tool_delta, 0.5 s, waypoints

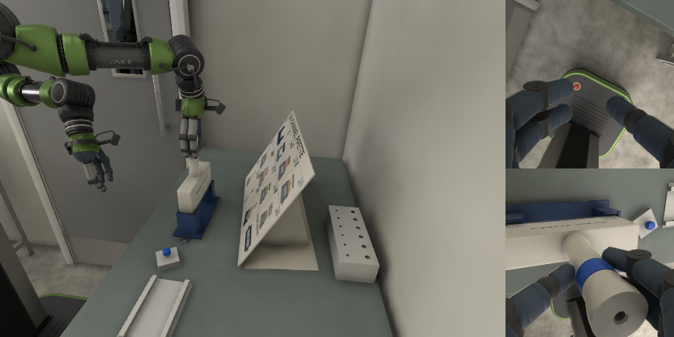R -152 321 688, -3 96 -28, -9 -28 -95, 20, tips 0 -19 145, 12 18 147, -12 19 147. L -404 414 673, 12 99 11, 23 8 -97, 26, tips 0 22 145, 12 -21 147, -12 -21 147. Base. Camera 533, 1 47 88, 100 -2 0

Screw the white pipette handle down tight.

R502502500501475588485t500510497i500493498m500492498 L500500500500500500499t500500500i500500500m500499500 B500500500
